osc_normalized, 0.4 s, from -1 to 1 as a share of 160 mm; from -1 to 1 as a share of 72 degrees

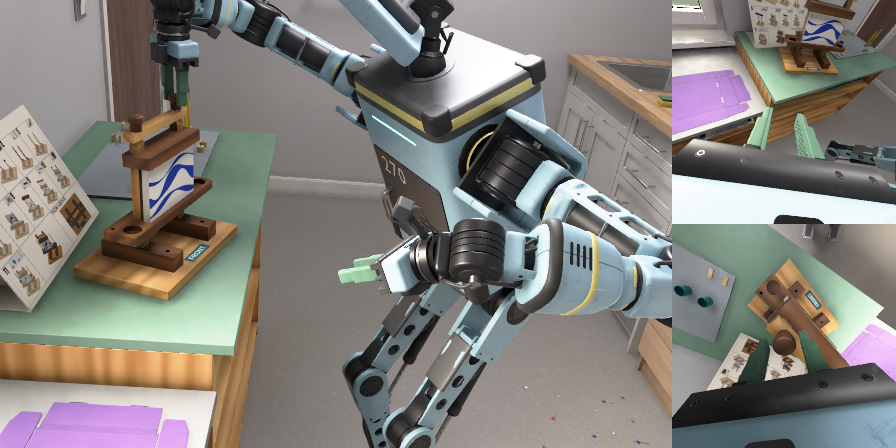R 512 -299 341, 0 1 -100, -29 96 1, 42. L 390 313 249, 43 -75 -49, -87 -50 0, 32. Base. Camera 830 1068 765, -42 -79 -45, -90 43 8

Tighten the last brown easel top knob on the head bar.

[-0.002, 0.001, 0.002, 0.000, 0.002, 0.001, 1.00, 0.000, 0.000, 0.000, 0.000, 0.000, 0.000, 0.42, 0.000, 0.000, 0.000]
